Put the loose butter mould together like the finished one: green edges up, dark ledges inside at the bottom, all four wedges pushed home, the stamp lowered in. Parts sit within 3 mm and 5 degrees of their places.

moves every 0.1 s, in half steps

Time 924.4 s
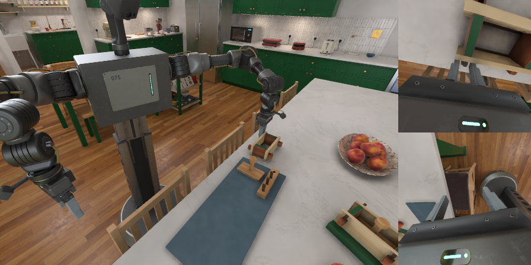C534 R406627335513599491416516553080e339543337 L590656476500600499435500424023e565562526

L498482501
L499464498
L497446482
L494442462
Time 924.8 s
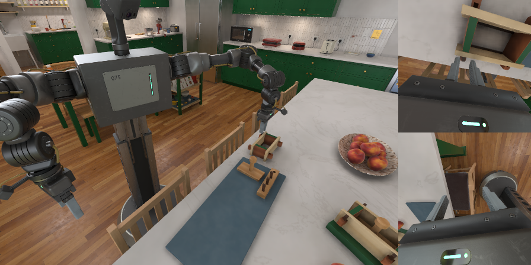C534 R406627336513599491416516553080e339543337 L590648474501600499436499424023e565561527

L489450427
L485466399503498501500
L482480385
L482486381500498500500
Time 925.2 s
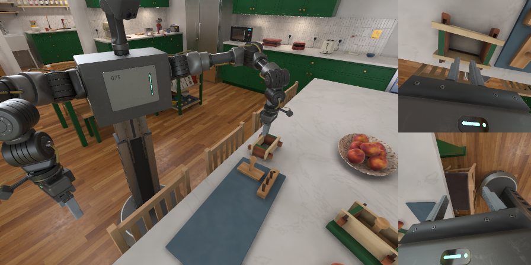C534 R406627335513599491416516553080e339543337 L587642454500600500436500423023e568555511

L480492381
L480494381
L481498383500498500500
L482500381
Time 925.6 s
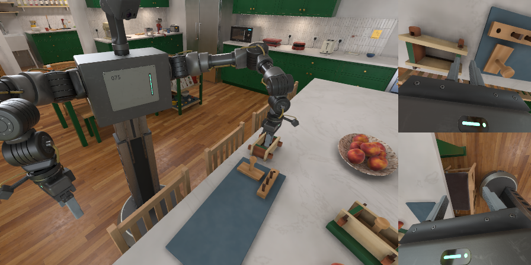C534 R406627336513599491416516553080e339543337 L583641431500600500437500422023e568552489

L482504381500498500500
L483506382
L482510391
L484514401500498500500e463508398
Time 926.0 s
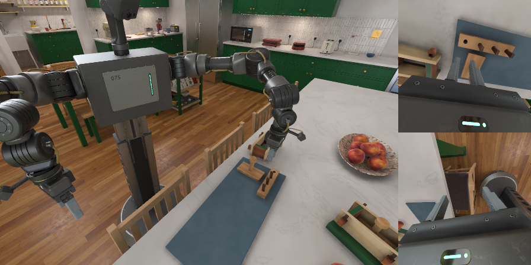C534 R406627335513599491416516553080e339543337 L579643407500600500438500422023e563554465

L489518427
L494518451
L498512477
L500506494
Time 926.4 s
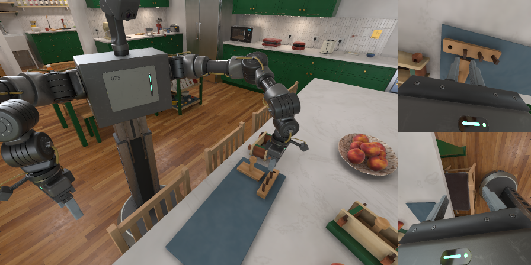C534 R406627335513599491416516553080e338543337 L578646398500600501438501421023e558556453

hold
hold
hold
L499516498498496501500
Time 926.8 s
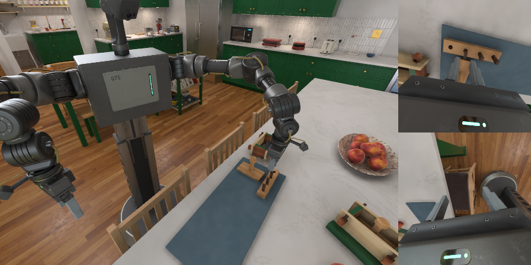C534 R406627335513599491416516553080e338543337 L578646399500600500439500421023e558556453

L499534498498494501500
L500546500
L502542499
L502526499
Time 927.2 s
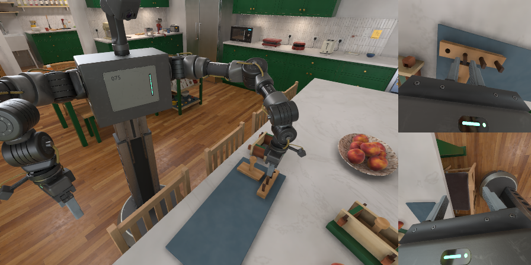C534 R406627335513599491416516553080e338543337 L578654398499600500441499420023e558561452

hold
hold
L499498503499498498477
hold
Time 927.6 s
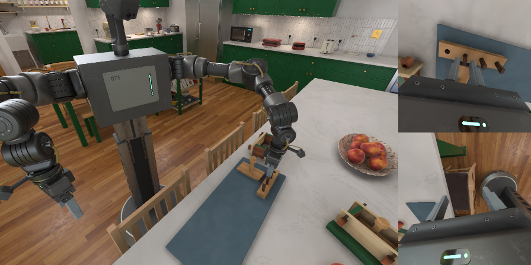C534 R406627335513599491416516553080e338543337 L578655398500600499441500419016e558562452

L500500500500500500500
hold
hold
hold
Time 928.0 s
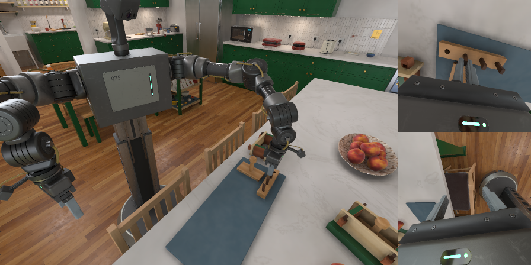C534 R406627335513599491416516553080e338543337 L578655398500600500441500419007e558562452

L500486500
L499468503
L497446510498500501500
L493436522497502503500
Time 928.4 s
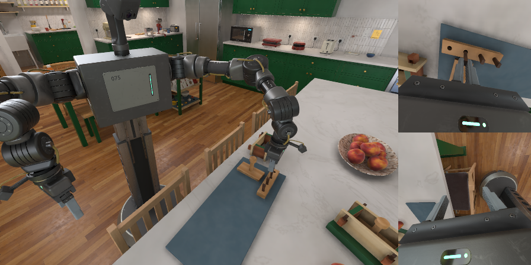C534 R406627335513599491416516553080e338543337 L577647399500600499441499419007e559559454

L489436549495502504500e526452574
L484442577494504507500
L479452596492504507500
L477460603492502507500
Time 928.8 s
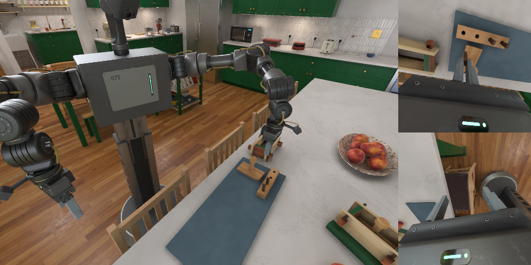C534 R406627335513599491416516553080e338543337 L574636414497600494439493421007e565551473

L479466607494502507500
L479474607494504507500
L477482607494504507500e505504629
L478490609494502507500
